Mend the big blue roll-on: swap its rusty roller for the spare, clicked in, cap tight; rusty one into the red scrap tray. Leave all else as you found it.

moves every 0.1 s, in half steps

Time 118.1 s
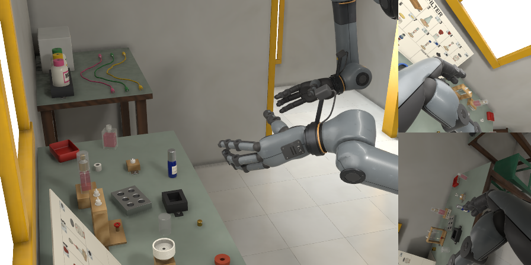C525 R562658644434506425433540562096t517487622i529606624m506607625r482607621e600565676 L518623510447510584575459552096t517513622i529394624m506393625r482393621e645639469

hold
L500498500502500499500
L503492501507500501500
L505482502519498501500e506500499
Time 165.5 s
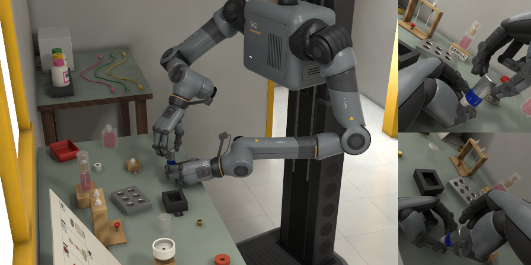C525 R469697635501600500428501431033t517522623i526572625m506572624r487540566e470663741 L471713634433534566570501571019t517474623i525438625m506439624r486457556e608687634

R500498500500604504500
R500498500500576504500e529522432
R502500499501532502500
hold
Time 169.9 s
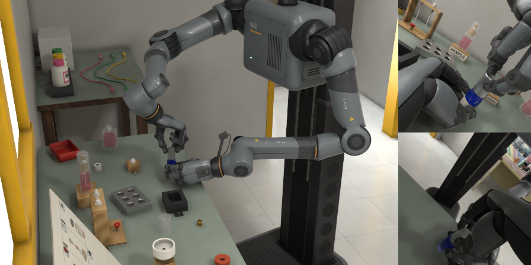C525 R470695636500600500589500546016t517528623i525559624m506562625r487542557e462635708 L471713634433533566570501571019t516475623i525438625m506439624r486457556e608687634

Rt502514496i500494498m500493497r500501500
R502494499t501505499i500498500m500498499
R502494499500502500500t500499500i500501500m500501500r500499500
R502496499500506500500i500501500m500501500r500499500
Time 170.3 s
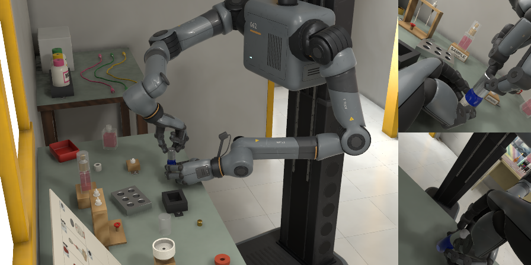C525 R470695636500600500590500544019t517527623i525559624m506564625r487542557e462635707 L471713634433533566570501571019t516474623i525438625m506439624r486457556e608687634

R501498502500522500500t500499500i500502500m500502500e491496516
R501502502500542500500t500498500i500503500m500502500
R503504501500568500500t500495500i501508500m500507500r500500502
R504506498500590500500t500494500i501509501m500507500r500499505
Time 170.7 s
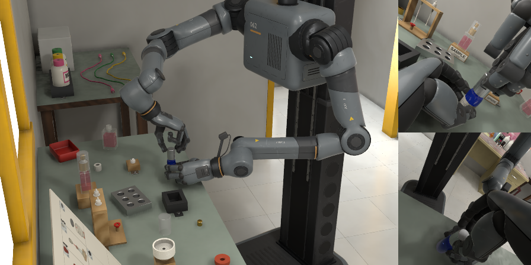C525 R471695636500600500600500506028t517522623i525565624m506568625r487541558e460636715 L471713634433533566570501571019t516474623i525438625m506439624r486457556e608687634

R502504499498600501500t500495500i501507501r500498506e478510594
R502504499499602503500t500499500i500504500r500499506
R502504499501602502500t500502500r500500505
R501504497498600501500
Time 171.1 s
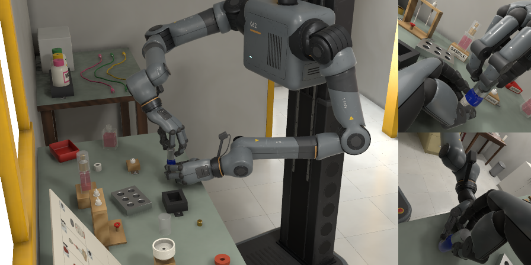C525 R471695636500600501576501435034t517521623i526571624m506572625r487540565e456638734 L471713634433534566570501571019t516474623i525438625m506439624r486457556e608687634

R501504497498600501500r500500502
R501504497498598501500e512526564
R500504496496598502500e522550549
R500502496497596504500
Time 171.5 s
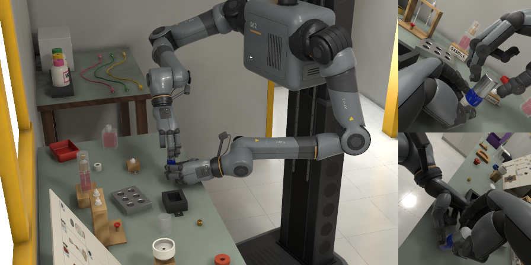C525 R471696635501600500513500401033t517522623i526571624m506572625r487540566e459643748 L471713634433534566570501571019t516474623i525438625m506439624r486457556e608687634

R500500496497600504500
R498502496499602503500
R496502497499602503500
R496500497499600503500
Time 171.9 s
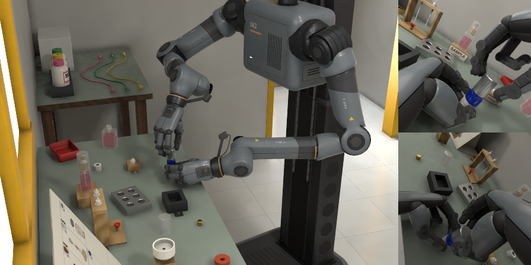C525 R471696635501600500450501413033t517522623i526571624m506572625r487540566e465657746 L471713634433534566570501571019t516474623i525438625m506439624r486457556e608687634

R497500499500568504500
R500500500500528504500
R498502501
R498502501
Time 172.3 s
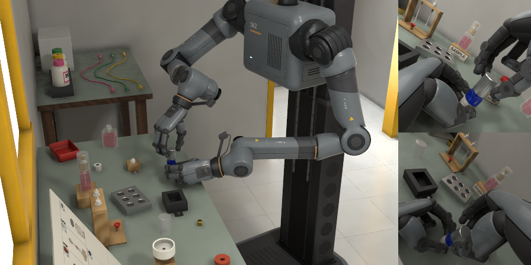C525 R470696635500600499426500433033t517522623i526571624m506572625r487540567e469662741 L471713634433534566570501571019t516474623i525438625m506439624r486457556e608687634

hold
hold
hold
R501500497
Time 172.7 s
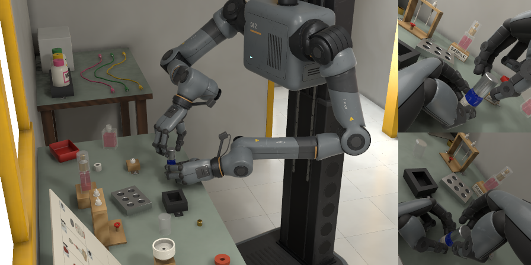C525 R470696635500600500426500433033t517522623i526571624m506572625r487540566e469662741 L471713634433534566570501571019t516474623i525438625m506439624r486457556e608687634

hold
hold
Rt500501500m500498499
Rt500504500i500496500m500494500
Rt500504500m500495500
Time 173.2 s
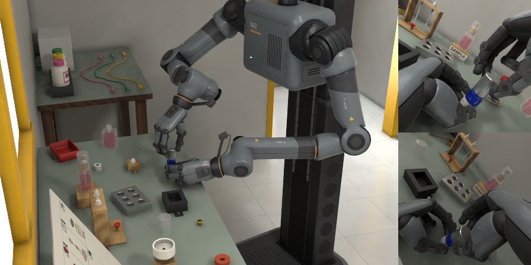C525 R470696635500600500426500433028t517524623i526569624m506568625r487540567e469662740 L471713634433534566570501571019t516474623i525438625m506439624r486457556e608687634

Rt500504500i500496500m500495500
Rt500504500i500496500m500495500
Ri500496500m500495500
Rt500503500i500496500m500499500
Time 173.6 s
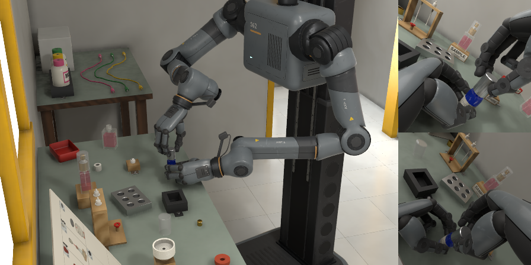C525 R470696635500600500426500433020t517528624i525564624m506564625r487540566e469662740 L471713634433534566570501571019t516474623i525438625m506439624r486457556e608687634

Rt500499500i500496500
Ri500496500
Rt500504499i500499500m500497499
Rt501513497i500496498m500493497r500500498
Rt501516496i500494498m500492497r500500497
R500502500500490500500r500500497
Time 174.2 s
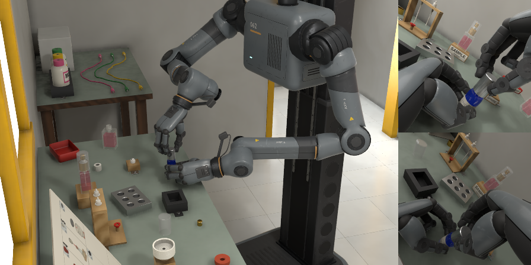C525 R470696635500600500427500432017t517529623i525562624m506563624r487540564e469662740 L471713634433534566570501571019t516474623i525438625m506439624r486457556e608687634

R500500500500474500500t501514496i499493498m500492497r500500497
R500502500502454499500t501514496r500500497
R500502500501432497500t501515496r500500497
R501502502501416497500t501516495i499492497m500491496r500500497
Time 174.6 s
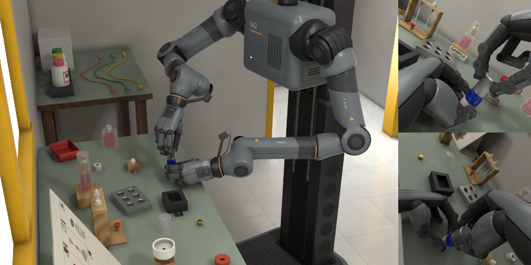C525 R471696635500600500460500408016t517530623i525562624m506563624r487540560e466657746 L471713634433534566570501571019t516474623i525438625m506439624r486457556e608687634

R500504504501402497500t502518494i499491497m500490496e463430529
R500504504501398497500t502519494r500501498
R499504503501400497500r500501498
R499504503503402496500
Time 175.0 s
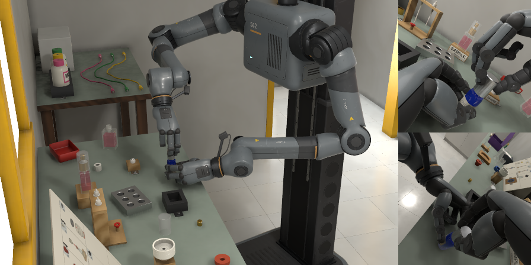C525 R470696636499600500533500406016t517530623i525561624m506563624r487541558e458642748 L471713634433534566570501571019t516474623i525438625m506439624r486457556e608687634

R499504503503404496500t502519494r500501499
R499502503500402496500
R497502504502398495500
R497502504503396496500
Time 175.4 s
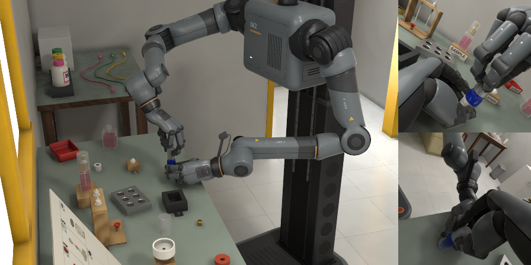C525 R470696636500600499583500445016t517530623i525561624m506563624r487542557e456638735 L471713634433534566570501571019t516475623i525438625m506439624r486457556e608687634

R498500501501394497500
R497500499502392499500
R496500500502392499500 Lt508455478
R496498500502404499500
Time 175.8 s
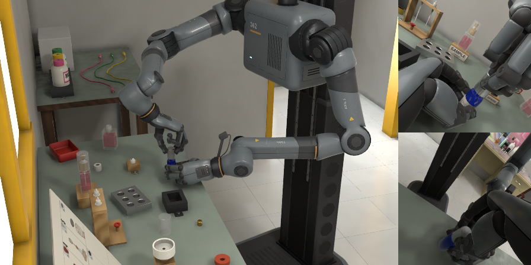C525 R469696636501600499595500531016t517530623i525561624m506563624r487542557e460637713 L471713634433534566570501571019t517475623i525438625m506439624r486457556e608687634

R497496499503444501500
R500494500501482502500
R499494503
R498492501
